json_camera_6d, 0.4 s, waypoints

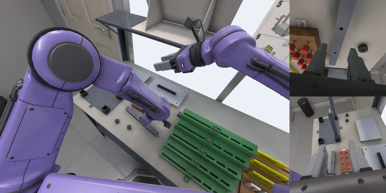R 63 -124 429, -68 -3 74, 58 -64 51, 43. L -3 120 631, -30 35 89, -69 57 -45, 43. Base. Head 6 52. Camera 649, 0 -62 -78
{"right": {"position": [0.063, -0.124, 0.429], "rotation": [-0.454, -0.769, -0.449, 0.581, -0.638, 0.506], "gripper": 0.043}, "left": {"position": [-0.003, 0.120, 0.631], "rotation": [0.664, 0.745, -0.068, -0.686, 0.570, -0.453], "gripper": 0.043}, "base": [0.000, 0.000, 0.000], "head": [0.100, 0.900]}

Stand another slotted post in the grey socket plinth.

{"right": {"position": [0.063, -0.124, 0.429], "rotation": [-0.454, -0.769, -0.449, 0.581, -0.638, 0.506], "gripper": 0.043}, "left": {"position": [-0.012, 0.150, 0.683], "rotation": [0.664, 0.745, -0.072, -0.688, 0.569, -0.451], "gripper": 0.043}, "base": [0.000, 0.000, 0.000], "head": [0.100, 0.899]}
